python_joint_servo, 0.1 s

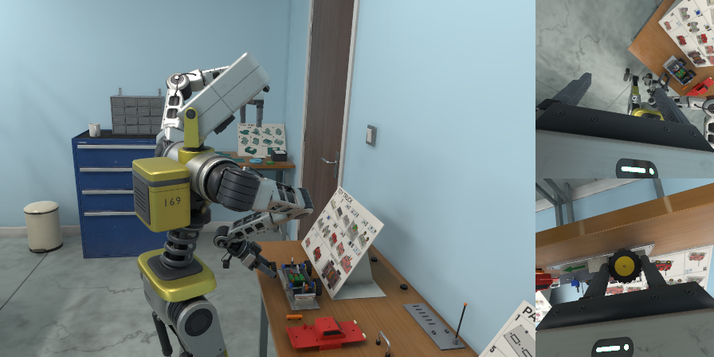R joints 70 -14 -133 103 -139 109 161, 308 -17 47, 71 -34 -62, 43 90 0, 55. L joints -23 140 41 79 134 -103 22, 420 312 518, 0 0 -100, 0 -100 0, 110. Torso joints 463. Base. Camera -412 -994 721, 56 78 -27, 82 -57 4
right.servo_j([1.230, -0.245, -2.327, 1.798, -2.420, 1.906, 2.803])
right.gripper.move(0.055)
left.servo_j([-0.404, 2.447, 0.711, 1.371, 2.336, -1.796, 0.384])
left.gripper.move(0.110)
torso.move(0.463)
base.move(0.000, 0.000, 0.000)

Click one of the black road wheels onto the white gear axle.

right.servo_j([1.233, -0.244, -2.327, 1.795, -2.420, 1.902, 2.799])
right.gripper.move(0.045)
